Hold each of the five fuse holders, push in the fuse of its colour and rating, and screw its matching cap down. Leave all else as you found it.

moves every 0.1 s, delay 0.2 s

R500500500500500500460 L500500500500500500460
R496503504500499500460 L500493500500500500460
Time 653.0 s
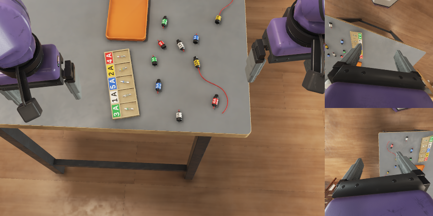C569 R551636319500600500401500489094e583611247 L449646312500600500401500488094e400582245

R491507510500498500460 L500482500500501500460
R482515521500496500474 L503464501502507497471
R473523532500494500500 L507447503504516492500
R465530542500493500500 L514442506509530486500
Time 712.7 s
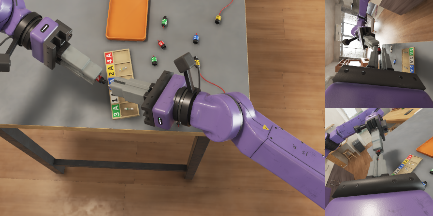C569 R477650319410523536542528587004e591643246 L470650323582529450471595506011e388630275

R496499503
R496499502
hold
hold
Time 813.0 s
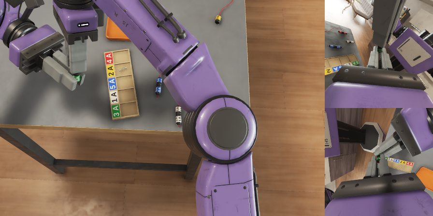C569 R461643325486590458456532584012e521620288 L460651321577512437447458426011e391635276

hold
R500500499497520490500
R500500499494541480500
R500500499491559472500
R500500500490565469500
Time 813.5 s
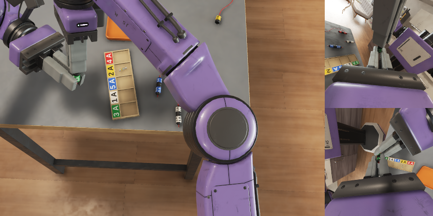C569 R461644325486590458464535587012e521620288 L460651321577512437447458426011e391636276

R500500500490567469500
R500500500490567469500
R500500500490567468500
R500500500490567468500e494484491
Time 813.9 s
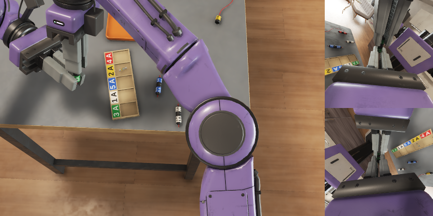C569 R461644325486590458540544580012e521614286 L460651321577512437447458426011e391636276

R500500500490567468500
R500500500490568468500
R501500500490568468500
R501500500490568468500
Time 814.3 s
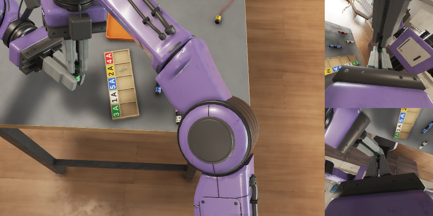C569 R461643325486590458593526524012e519608283 L460651321577512438447458426011e391636276

R500500500490567468500
R500500500490567468500
R500500500490567468500
R501500500490567468500
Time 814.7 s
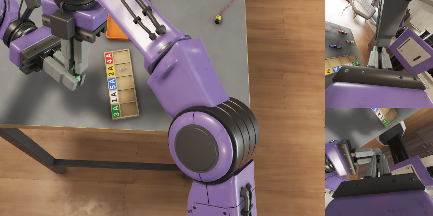C569 R461644325486590458587491452012e516603280 L461651321577512438447458426011e391635276

R501500500489568468500
R501500500489567468500
R501500500489568468500
R500500500489567467500
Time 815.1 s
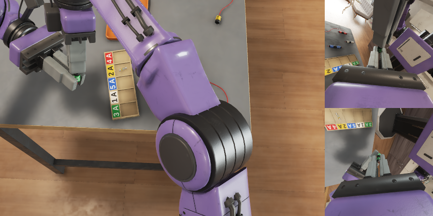C569 R461644325486590458525462411012e513600277 L461651321577512438447458426011e391635276

R500500500489567467500
R500499500489567467500
R501499500490567468500
R501500500490568468500
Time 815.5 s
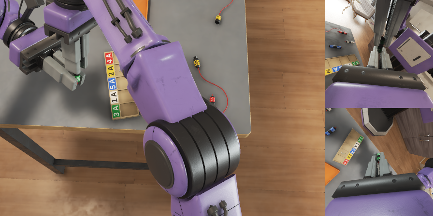C569 R461644325486590458447457427012e509598275 L461651321577511438447458426011e391635276

R501500499490568468500
R501500500490568468500
R500499500490567468500
R500499500489567468500
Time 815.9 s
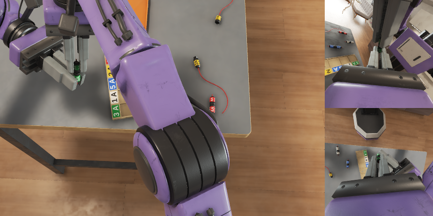C569 R461644325486590458402480490012e506597273 L461651321577512438447458426011e391635276

R500499500489567468500
R501500500489568468500
R501500500490568468500
R501500500490564470500
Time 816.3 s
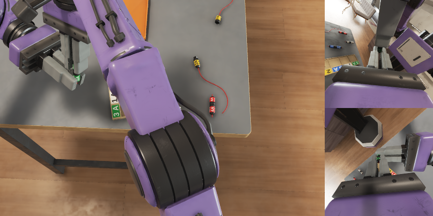C569 R461644325486590458421516559012e503597272 L461651321577511438447459426011e391635276

R500499500493547477500
R500499500496527487500
hold
hold
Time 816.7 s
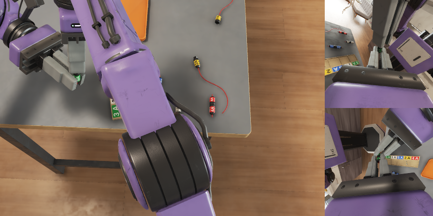C569 R461644325486590458479539590012e501597271 L461651321577511438447458426011e391635276

hold
hold
R501499500500500500510
R501499500500500500508
hold
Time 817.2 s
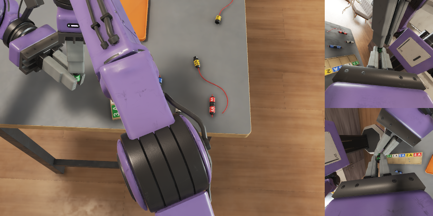C569 R461644325486590458485540590012e501597271 L460651321577511438447458426011e391636276

hold
R500500500502489505500
R500500500504470514500
R500500500507451522500
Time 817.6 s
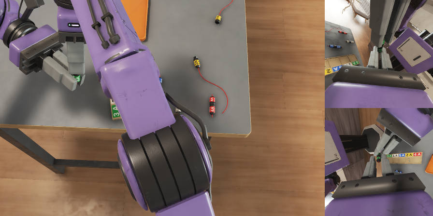C569 R461643325486590458485540590020e501597271 L460651321577512437447459426011e391635276

R500500500509440528500e503501502
R500500500510436530500
R500500499510435531500
R500500499510434531500
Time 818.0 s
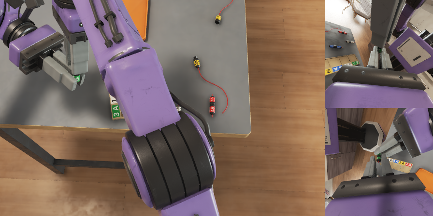C569 R461643325487590458452531582020e502597272 L460651321577512437447459426011e391635276

R500500499510434531500
R500500500510434531500
R500500500510434531500
R500500500510434531500
